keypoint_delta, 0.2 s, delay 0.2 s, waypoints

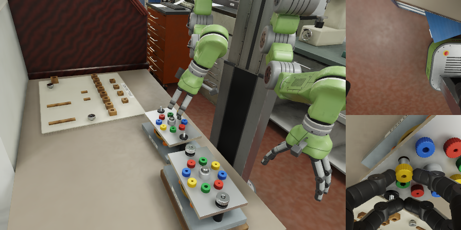R 38 411 697, -35 93 9, -24 0 -97, 16, tips 18 -15 147, 18 17 147, -18 7 143, -18 -7 143. L 351 447 449, 0 100 0, -64 0 77, 126, tips 18 74 147, 18 -74 147, -18 -74 147, -18 74 147. Base. Camera 520, 4 53 84, 100 -7 0

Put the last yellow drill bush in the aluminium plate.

R500506500496500485504500515t500508497i500487495m500498499r500502499 L500500500500500500500500500 B500500500
